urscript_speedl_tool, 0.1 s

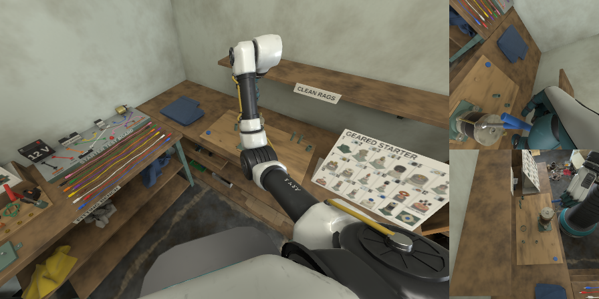R 113 338 570, 40 90 18, -64 13 76, 20, tips 15 22 124, 15 71 125, 6 43 74, -10 40 66, -22 39 60. Base. Head -15 50. Camera 724, 0 77 64, 100 0 0

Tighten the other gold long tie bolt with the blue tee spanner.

speedl(in_tool([0.000, 0.000, 0.000, 0.00, 0.00, 0.00]), a=5)
rq_move(222)
set_thumb([0.000, 0.030, 0.000])
set_index([0.000, -0.026, 0.000])
set_middle([0.000, 0.000, 0.000])
set_ring([0.000, 0.000, 0.000])
set_little([0.000, 0.000, 0.000])
set_base([0.000, 0.000, 0.00])
set_head([0.00, 0.00])
